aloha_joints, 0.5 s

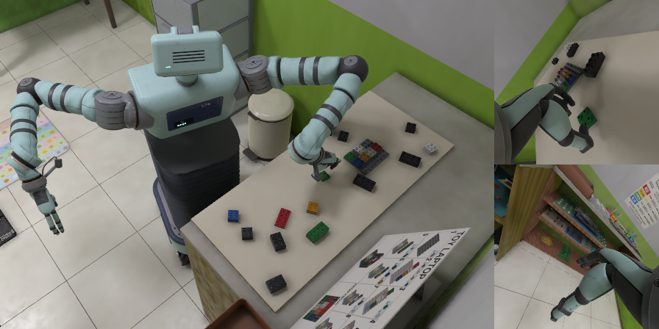R joints -56 50 66 134 107 -63 11, 264 -498 823, 0 0 -100, 100 0 0, 81, tips 13 -10 103, 18 89 104, 3 90 105. L joints 117 79 -100 122 -142 137 -70, 465 315 853, 0 0 -100, 14 -99 0, 26, tips 13 -13 91, 13 -66 91, 5 -37 62. Torso joints 111. Base. Camera 1049 -216 1892, -55 24 -80, 40 91 0
[2.050, 1.373, -1.743, 2.125, -2.485, 2.387, -1.218, 0.32, 0.013, -0.013, 0.091, 0.013, -0.066, 0.091, 0.005, -0.037, 0.062, -0.979, 0.874, 1.151, 2.334, 1.869, -1.096, 0.187, 1.00, 0.013, -0.010, 0.103, 0.018, 0.089, 0.104, 0.003, 0.090, 0.105, 0.111, 0.000, 0.000, 0.000]

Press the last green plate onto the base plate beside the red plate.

[1.990, 1.369, -1.737, 2.138, -2.497, 2.345, -1.166, 0.32, 0.013, -0.012, 0.091, 0.013, -0.065, 0.091, 0.005, -0.037, 0.062, -0.979, 0.874, 1.150, 2.334, 1.869, -1.096, 0.187, 1.00, 0.013, -0.010, 0.103, 0.018, 0.089, 0.104, 0.003, 0.090, 0.105, 0.111, 0.000, 0.000, 0.000]
